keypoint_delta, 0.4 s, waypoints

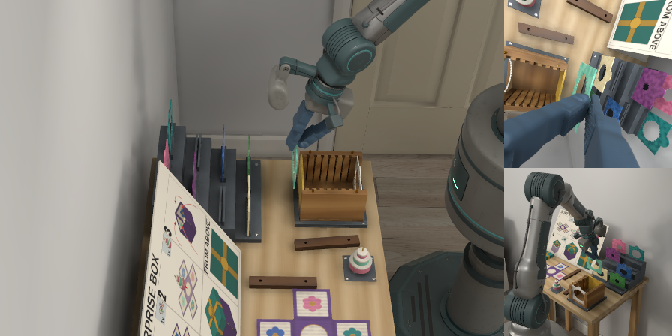R 109 1113 1149, -32 95 0, -95 -32 0, 1. Camera 2122, 2 72 69, 100 -2 0

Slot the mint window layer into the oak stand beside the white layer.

R620513527502500500510503500
